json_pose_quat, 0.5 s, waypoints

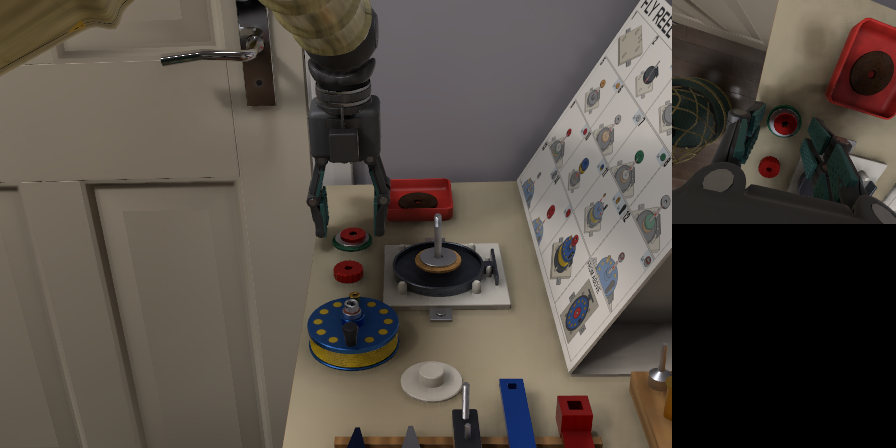R 738 217 38, 0 0 -100, 96 -30 0, 57. Camera 522 -711 548, 18 86 -48, 97 -24 -6
{"arm": {"position": [0.738, 0.217, 0.038], "rotation": [0.000, 0.805, 0.593, 0.002], "gripper": 0.057}}

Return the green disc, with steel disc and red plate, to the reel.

{"arm": {"position": [0.739, 0.218, 0.016]}}
